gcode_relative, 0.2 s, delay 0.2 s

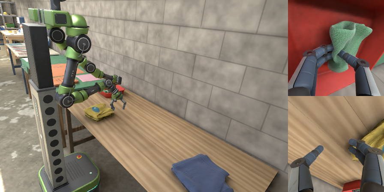R 380 -242 132, 13 0 -99, -76 64 -10, 65, tips 0 -42 146, 12 40 147, -12 41 147. L 638 298 39, 5 39 -92, -2 92 39, 2, tips 0 10 142, 12 -10 144, -12 -10 144. Base. Camera -397 -1404 850, 62 68 -39, 76 -65 7

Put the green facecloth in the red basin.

T1 G91 G1 X0.0 Y0.0 Z0.0 A0.0 B0.0 C0.0 S66.1
T2 G91 G1 X-0.2 Y-0.5 Z-0.4 A-2.8 B0.4 C0.0 S30.4
T2 M100 (thumb) 0.0 5.7 0.2
T2 M100 (index) 0.0 -5.6 0.4
T2 M100 (middle) 0.0 -5.4 0.2
